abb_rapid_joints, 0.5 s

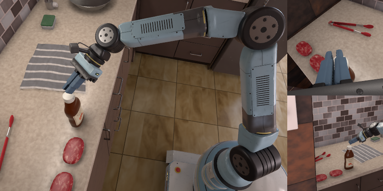R joints -118 -36 -118 94 26 40 100, 889 -84 247, 53 63 -56, 77 -64 0, 7. Camera 645 267 837, -2 -54 -84, -99 -13 11
MoveAbsJ [-118.4,-36.4,-118.2,94.0,26.1,40.3,99.8], vmax, fine, tool0;
g_MoveTo 7.4;

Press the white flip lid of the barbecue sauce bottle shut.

MoveAbsJ [-112.3,-33.0,-115.7,92.7,26.8,46.7,100.3], vmax, fine, tool0;
g_MoveTo 74.4;
